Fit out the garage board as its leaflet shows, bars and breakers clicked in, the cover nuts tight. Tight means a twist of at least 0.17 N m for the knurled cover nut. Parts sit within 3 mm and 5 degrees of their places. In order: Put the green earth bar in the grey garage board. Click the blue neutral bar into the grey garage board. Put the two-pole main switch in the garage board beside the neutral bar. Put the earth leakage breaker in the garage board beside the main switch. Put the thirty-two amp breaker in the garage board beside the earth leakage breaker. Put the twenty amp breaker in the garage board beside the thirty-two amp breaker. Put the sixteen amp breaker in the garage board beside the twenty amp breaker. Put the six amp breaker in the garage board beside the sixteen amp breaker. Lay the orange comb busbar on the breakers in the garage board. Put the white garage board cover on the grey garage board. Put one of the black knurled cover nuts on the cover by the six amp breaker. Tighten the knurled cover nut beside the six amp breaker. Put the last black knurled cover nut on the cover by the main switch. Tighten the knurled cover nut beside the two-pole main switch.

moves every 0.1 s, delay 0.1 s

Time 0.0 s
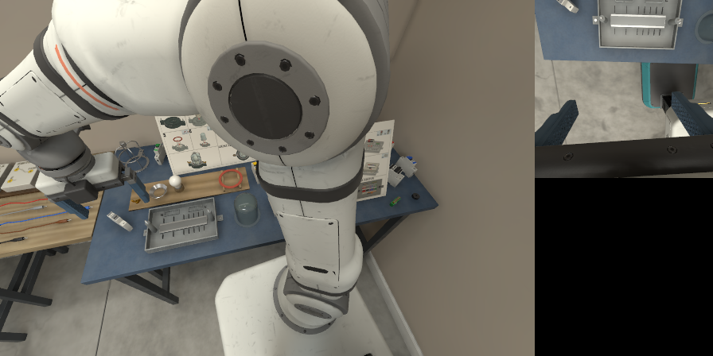C553 R421606310500600500594499533110e504517283 E481553

hold
R508500505
R521500512
R530499516
R531499517
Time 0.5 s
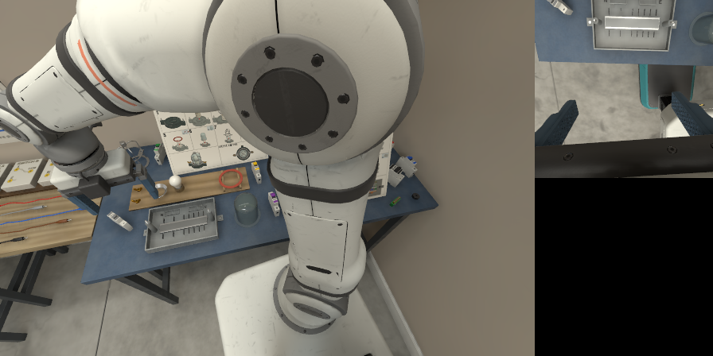C553 R427606313500600500595500533110e507516283 E481553

R536500520
R545500525500499500500
R553499529
R556499531
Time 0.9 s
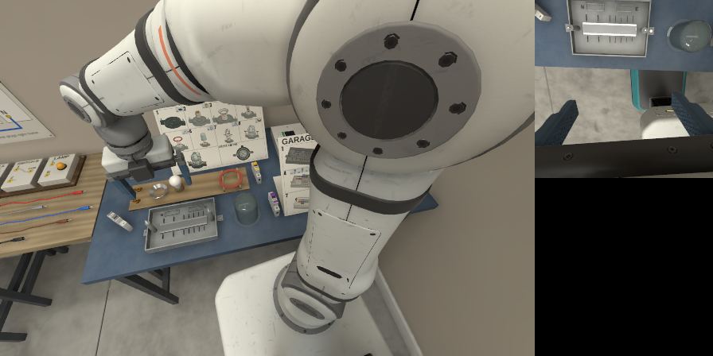C553 R444606323500600500594501534110e518515280 E481553

R556500533501499499500
R557500533
R558499533501499499500
R558499532
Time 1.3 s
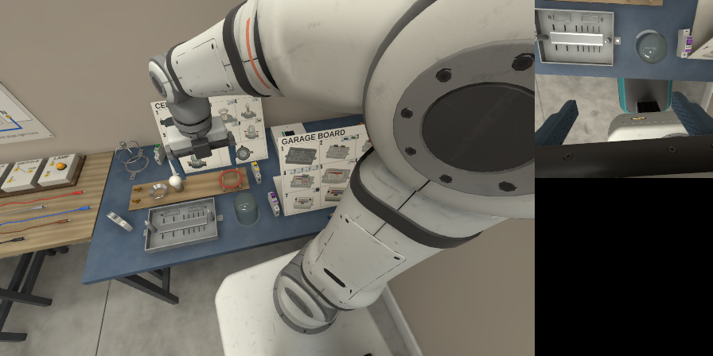C553 R469606337500600500594501535110e527515274 E481553

R557500532500498499500
R557500533
R558500534501499499500
R558500533501499499500
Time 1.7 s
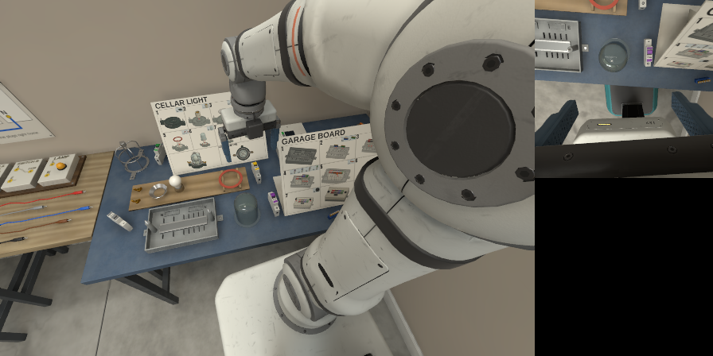C553 R494606350499600499593501536110e527515271 E481553

R558500533501499499500
R558500534501499499500
R558500534501498499500
R559500533
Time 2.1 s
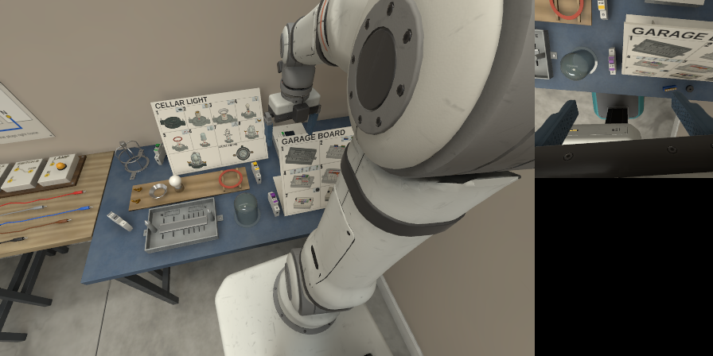C553 R519606364499600500592501538110e525515277 E481553

R559500533500499499500
R558501533500499499500
R558501533
R558500533501499498500
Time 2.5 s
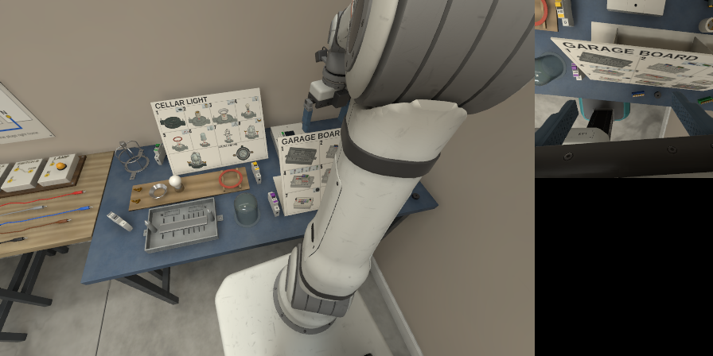C553 R544606378499600500592501540110e527516291 E481553

R558500533
R558501533500499499500
R558502533
R557501533500499499500
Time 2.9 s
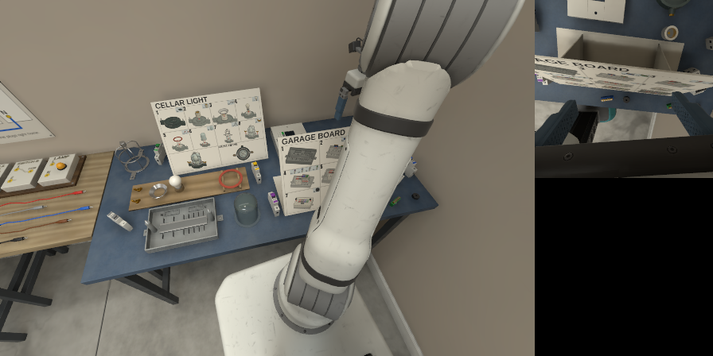C553 R569606392499600500591501541110e536520307 E481553

R551501529
R543501525
R532501519
R521501512
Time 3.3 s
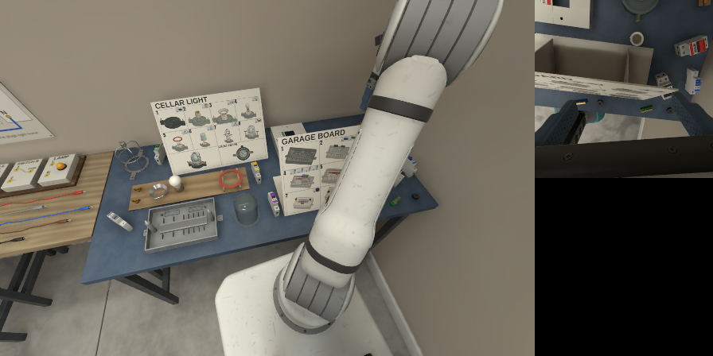C553 R590606404500600499591501542110e549530324 E481553

R511501506
hold
hold
hold
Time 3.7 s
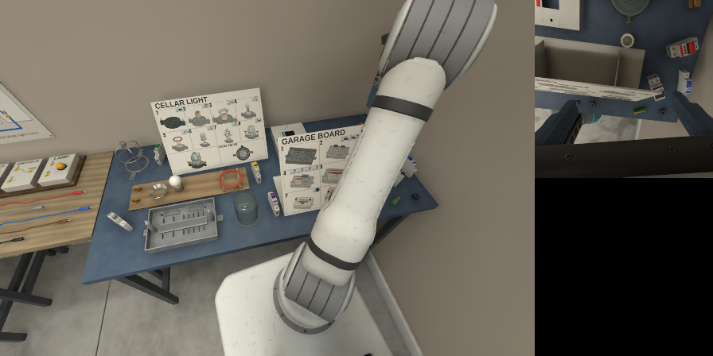C553 R593606406500600500591500542110e551532326 E481553

hold
R500500499
R504500495500499500500
R509500488
R516501479500499500500
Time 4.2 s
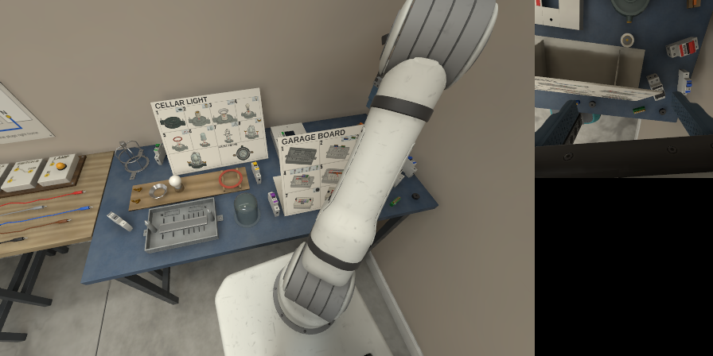C553 R595606405500600500591500542110e551531324 E481553

R522504471500499500460
R529509463500498500460
R533515457500497500460
R533523457500496500465
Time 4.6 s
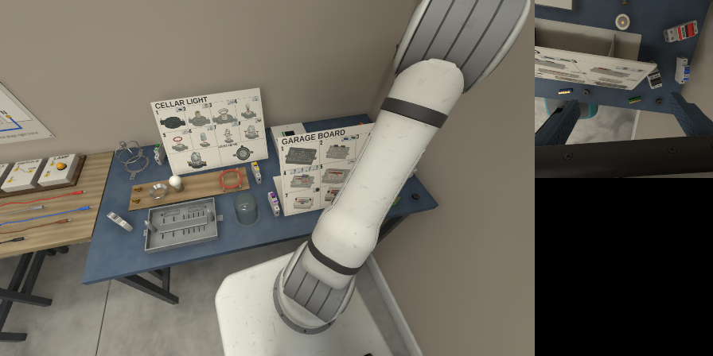C553 R603609393500600500590500544100e553528319 E481553

R530531460500496500500
R527539464500496500500
R524545468500495499500
R520550474500495499500
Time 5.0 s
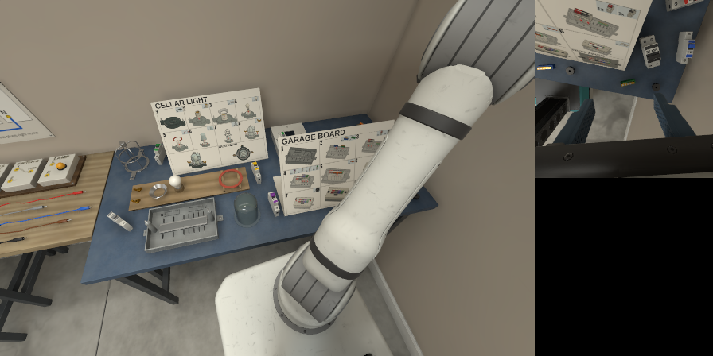C553 R617622376499600500587500549065e559528313 E481553

R515553480499496500500
R512556484499496500500
R509557487500496499500
R506557491500496499500
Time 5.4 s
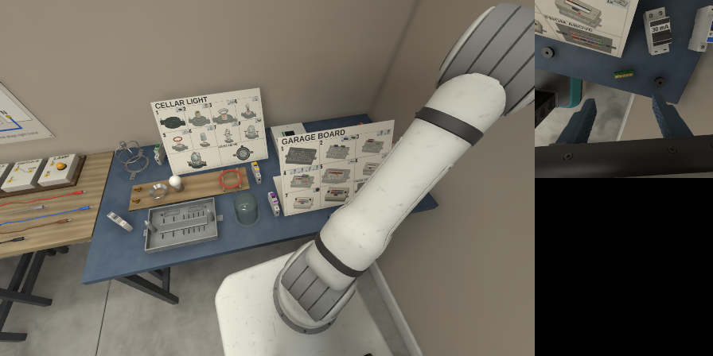C553 R624648365499600500583501556065e571535317 E481553

R504554494500497500500
R502546497500498500500
R501536499
R500525499500499499500
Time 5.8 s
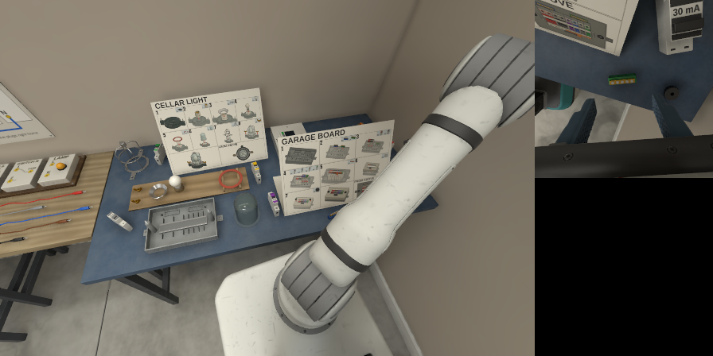C553 R626670363499600500580501560065e579545323 E481553

R500517500
R500508500
R500502500
hold
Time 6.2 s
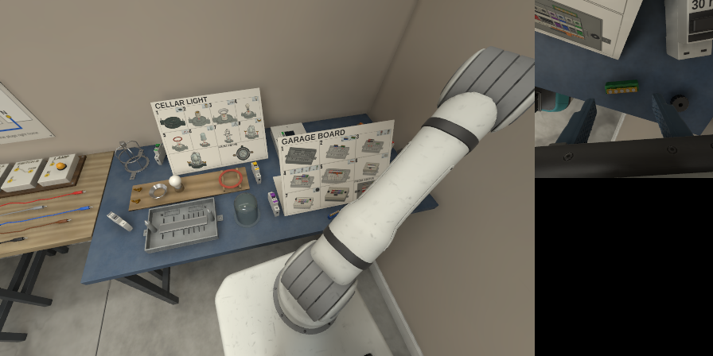C553 R626677363500600500580500560065e581547325 E481553

hold
hold
R499505500
R498511500
R498519501
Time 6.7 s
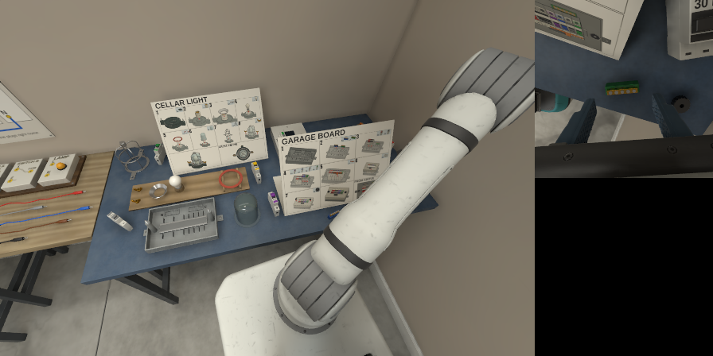C553 R626679363500600500580500560065e582548325 E481553

R498524501
R498522500
R499515500500500500471
R500508500
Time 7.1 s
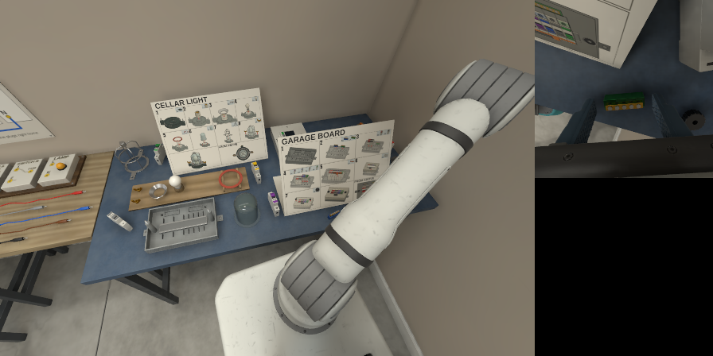C553 R625688363500600500580500560065e585554329 E481553

hold
hold
hold
hold
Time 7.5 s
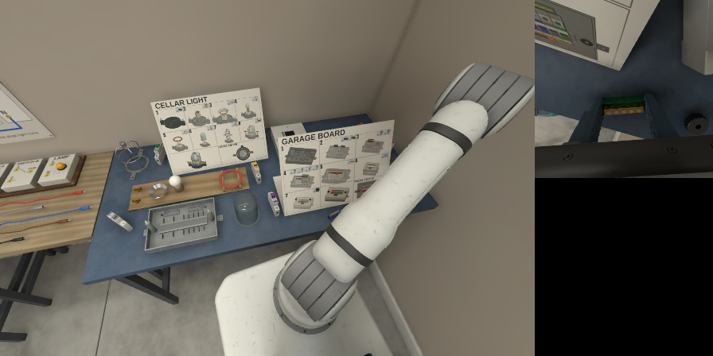C553 R625689363500600500580500560047e585554329 E481553

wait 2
R499492500
R497483500
R488472499500501500500
R477463498500502500500
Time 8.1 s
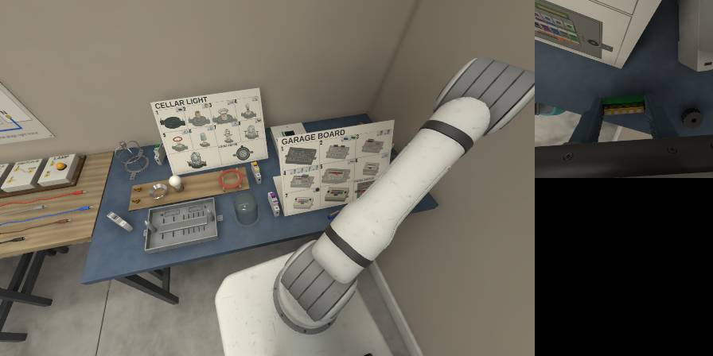C553 R623682363500600500580500560047e581549327 E481553

R463458497500503500500
R452459497500503501500
R444466496500504501500
R439473496500504501500
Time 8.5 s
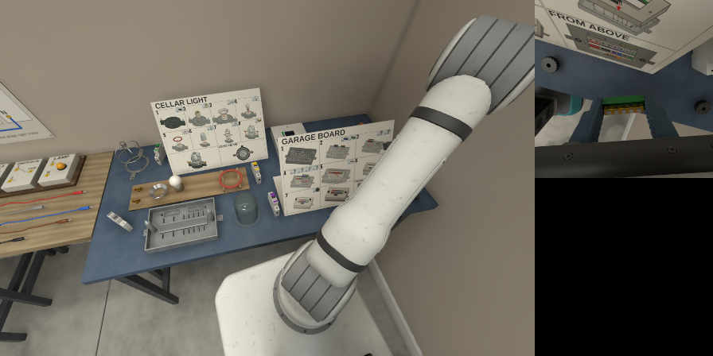C553 R603665362500600500583500555047e564534320 E481553

R436481496500504501500
R435487496500504501500
R434491496500504501500
R433492496500504501500
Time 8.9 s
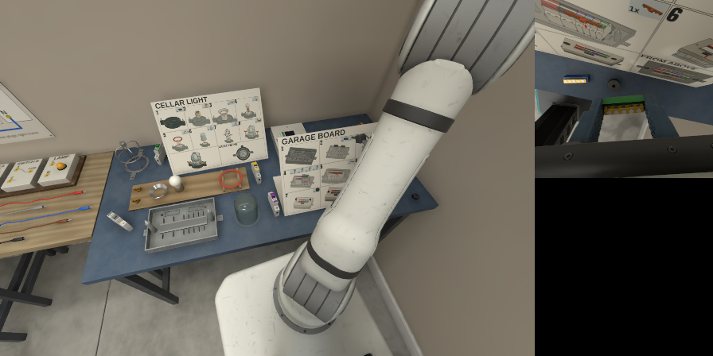C553 R575659360500600500586500550047e547524314 E481553

R433492495500504501500
R433492494500505501500
R433492495500505501500
R433491496500504501500
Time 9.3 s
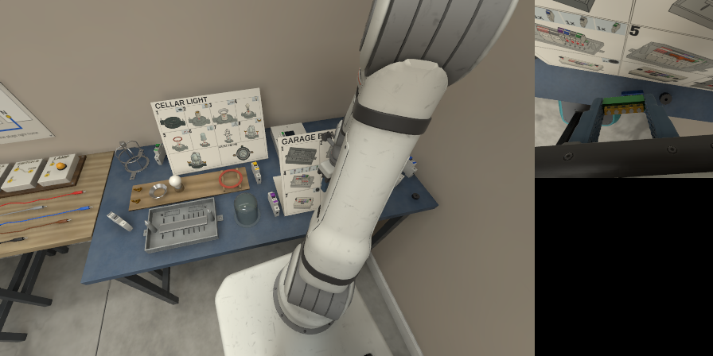C553 R546655357501600500590499544047e533520307 E481553

R433491498499504501500
R433492500499504501500
R432493502500504501500
R432494504500504501500
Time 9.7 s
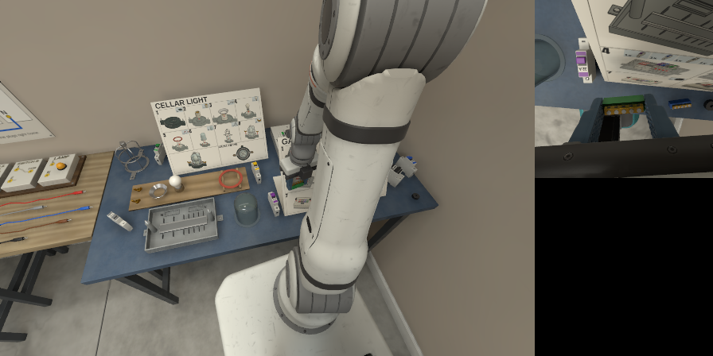C553 R517651357501600500592499539047e522518302 E481553

R432496506500503502500
R432499507500503502500
R432502507500503501500
R432505507499503501500
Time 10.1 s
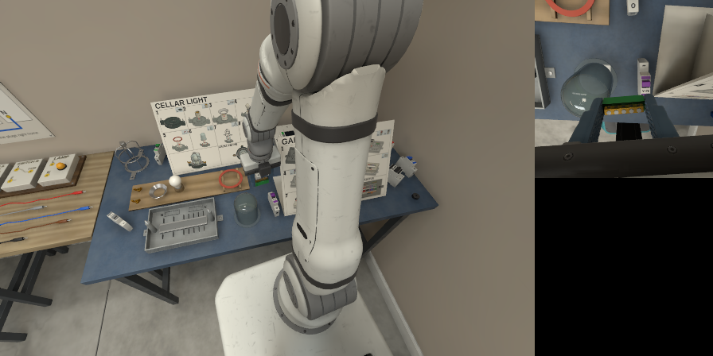C553 R492650359501600500594499535047e515519304 E481553

R433511506499504501500
R434516505500504501500
R435521502500504501500
R437526498500504501500
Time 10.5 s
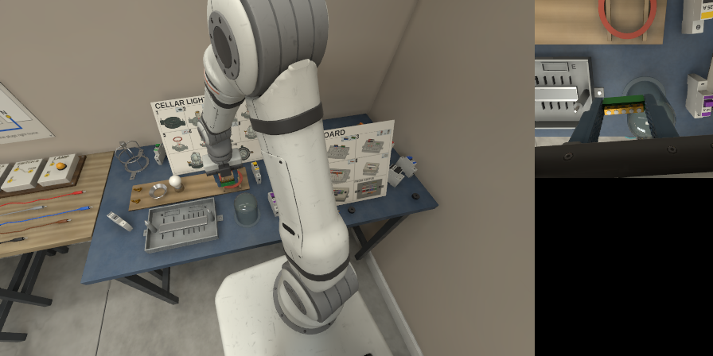C553 R460657361501600500596499529047e496527314 E481553

R440531494500504501500
R444533491500504501500
R454533491500503501500
R466531492500503501500
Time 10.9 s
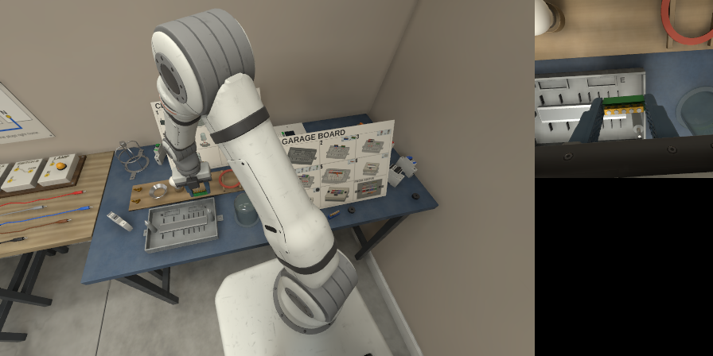C553 R437670358501600500597500523047e478537320 E481553

R480525495
R492517498
R498508500
R500503500
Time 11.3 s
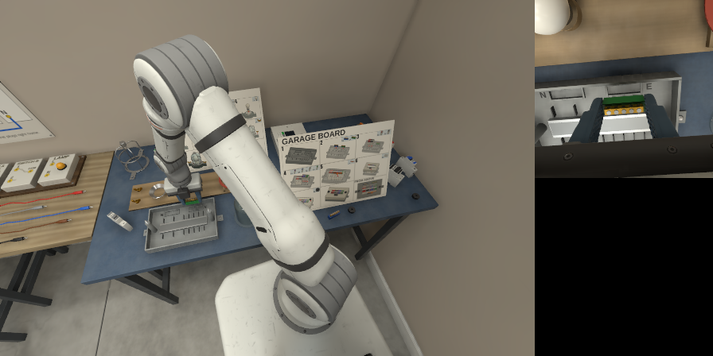C553 R432678356500600500598500522047e472543322 E481553

hold
R500500500
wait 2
R500505499
R501511499
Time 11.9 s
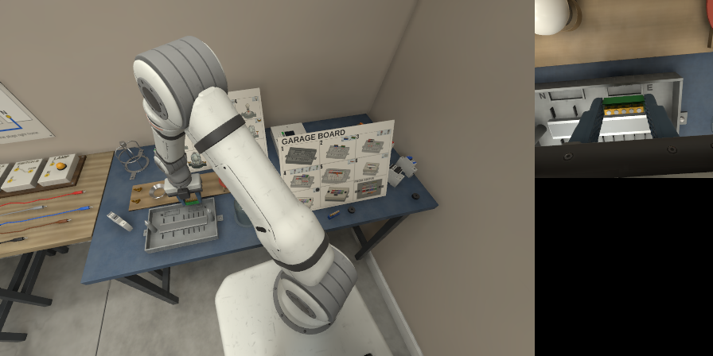C553 R432678356500600500598500522047e472543322 E481553

R501515499
R500516500
R500515500
R500511500
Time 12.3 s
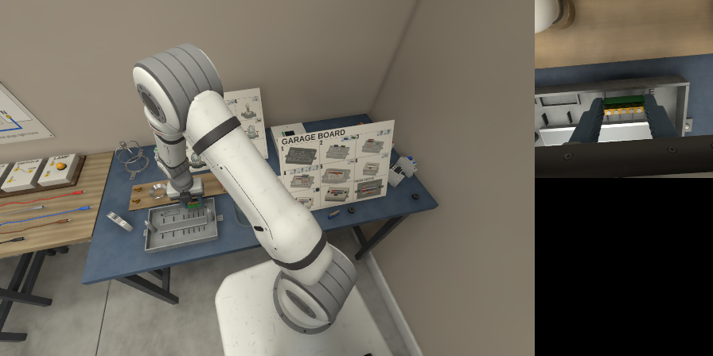C553 R432684356500600500598500522047e469547325 E481553

R500509499
R500509500
R500509500
R500512500
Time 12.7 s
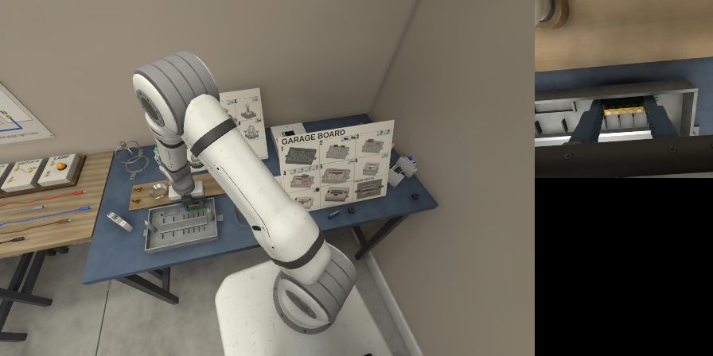C553 R431688356500600500598500522047e467549327 E481553

R500513500500500499500
hold
hold
R500505500
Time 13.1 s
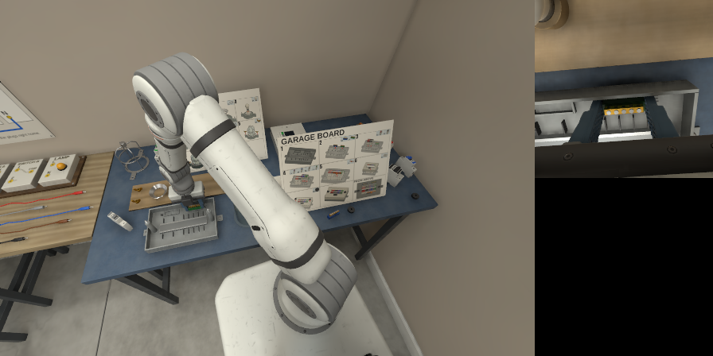C553 R431688357500600500598500522047e466550327 E481553

R500500500
R500498500
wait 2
R500499500
R500500500500500500510
R500500500500500500508
hold
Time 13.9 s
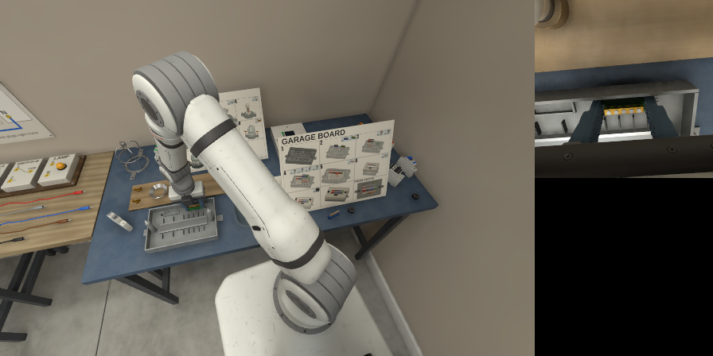C553 R432688356500600500598500522047e467549326 E481553

hold
hold
hold
R500493500
R501485500
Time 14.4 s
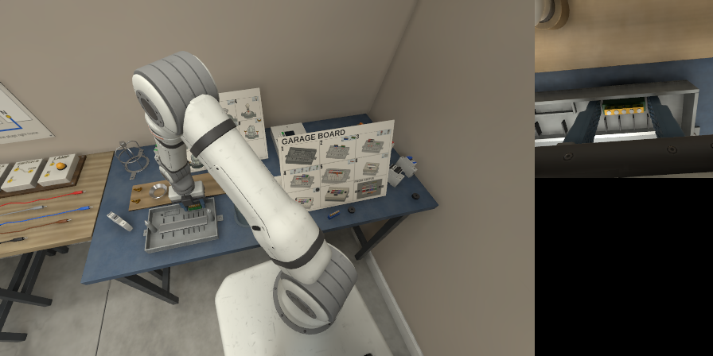C553 R432688356500600500598500522055e468549326 E481553

R503472499500499500500
R507461499
R519453499500498500500
R532452499500498500511
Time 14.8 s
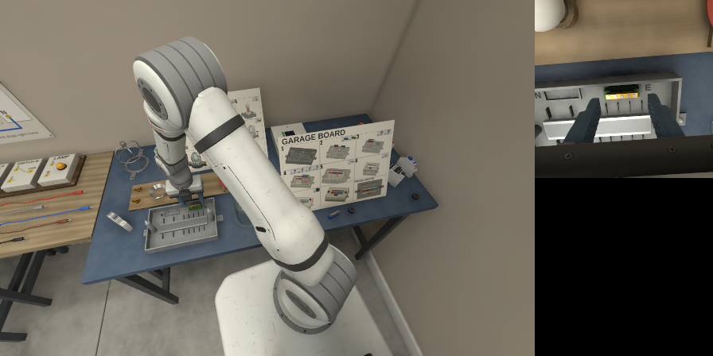C553 R433677356500600500597500523055e473542321 E481553

R544458498500498500500
R552467497500497499500
R557476497499497499500
R560482497499497500500
